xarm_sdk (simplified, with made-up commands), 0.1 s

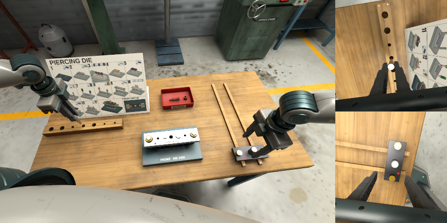R 413 -265 108, 0 1 -100, -95 -31 0, 76. L 388 485 126, 0 -1 -100, 95 31 0, 18. Base. Head 12 56. Camera 124 15 688, 55 11 -83, 20 -98 0
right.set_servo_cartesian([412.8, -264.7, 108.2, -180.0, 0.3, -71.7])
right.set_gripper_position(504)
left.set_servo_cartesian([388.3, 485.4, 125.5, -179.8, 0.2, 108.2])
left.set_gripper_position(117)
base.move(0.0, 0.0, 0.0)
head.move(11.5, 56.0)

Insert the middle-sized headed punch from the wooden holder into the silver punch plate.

right.set_servo_cartesian([414.9, -295.8, 88.6, -180.0, -0.1, -71.8])
left.set_servo_cartesian([388.3, 485.1, 126.0, -179.8, 0.2, 108.2])
left.set_gripper_position(0)
base.move(-0.1, 0.0, 0.0)
